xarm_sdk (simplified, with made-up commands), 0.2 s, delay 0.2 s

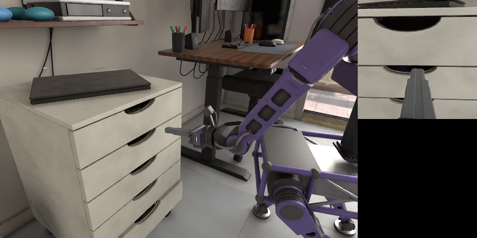R 629 186 643, 94 -30 -15, -32 -94 -11, 0. Camera 436 844 1000, 22 -88 -42, -97 -24 2
arm.set_servo_cartesian([629.3, 186.2, 643.1, -145.4, -79.3, -52.9])
arm.set_gripper_position(0)

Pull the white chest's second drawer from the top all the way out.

arm.set_servo_cartesian([675.8, 172.0, 604.5, -166.9, -76.7, -20.2])
arm.set_gripper_position(4)
